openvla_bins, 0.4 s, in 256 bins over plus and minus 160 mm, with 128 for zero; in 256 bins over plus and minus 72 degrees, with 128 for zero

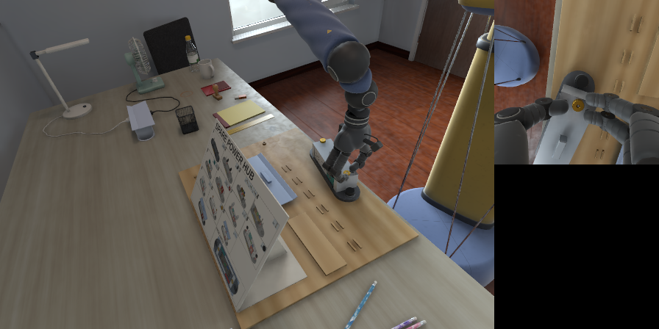R 303 27 874, 9 78 63, -86 38 -35, 24, tips 0 -24 158, 15 23 160, -15 22 160. Camera 707, -13 -75 -65

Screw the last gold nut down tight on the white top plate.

128 126 126 120 78 86 41 128 129 127 128 128 128 128 128 128
